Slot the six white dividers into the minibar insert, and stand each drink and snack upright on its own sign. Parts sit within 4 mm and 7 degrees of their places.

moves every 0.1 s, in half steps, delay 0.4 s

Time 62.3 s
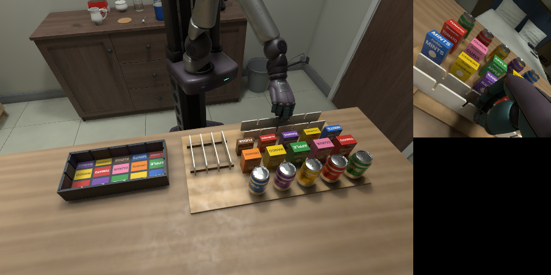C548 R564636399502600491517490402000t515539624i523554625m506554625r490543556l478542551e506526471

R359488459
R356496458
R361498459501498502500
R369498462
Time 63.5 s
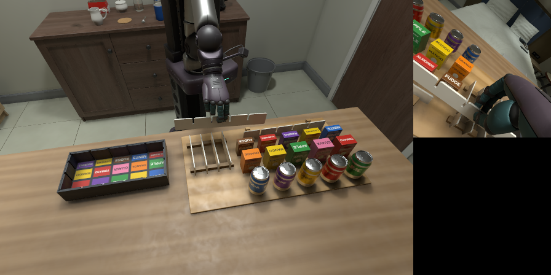C548 R505621382500600492517492402000t515539624i523554625m506553625r490543556l478542551e487522485

R358498458499498503500
R356498458
R356498458
R356498458499500503500
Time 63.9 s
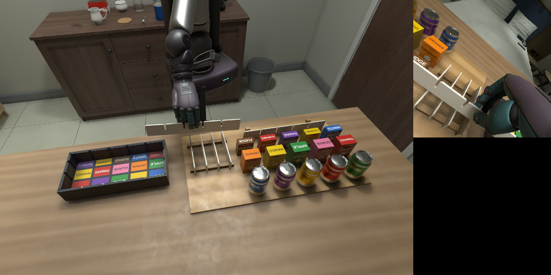C548 R482621376499600493517493402000t515539624i523554625m506553625r490543556l478542551e489523478

R357500460
R362502462501500502500
R372504465501500502500
R394508471
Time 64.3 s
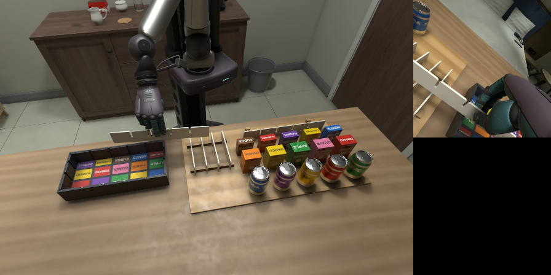C548 R457621368498600493518494402000t515539624i523554625m506553625r490543556l478542551e488525463

R425514480
R457516489
R481510497
hold
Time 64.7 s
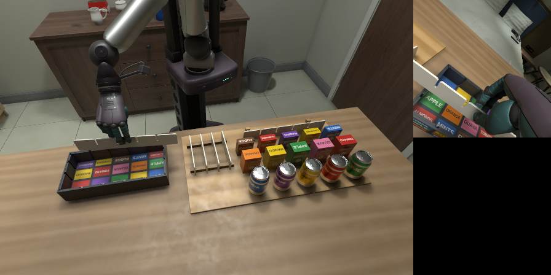C548 R432622361497600494519494402000t515539624i523554625m506553625r490543556l478542551e480531447

hold
hold
hold
hold
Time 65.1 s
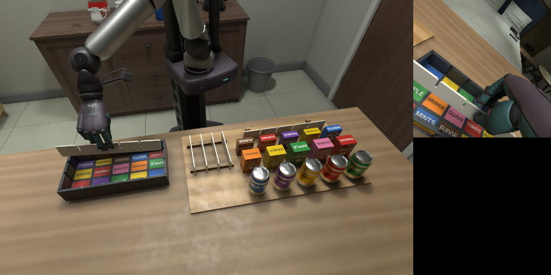C548 R422624358497600494519495402000t515539624i523554625m506553625r490543556l478542551e475535440

R503498503
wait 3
R502506510499492498500
R504512516497488497500
R504512516497488497500t500508497m500497498
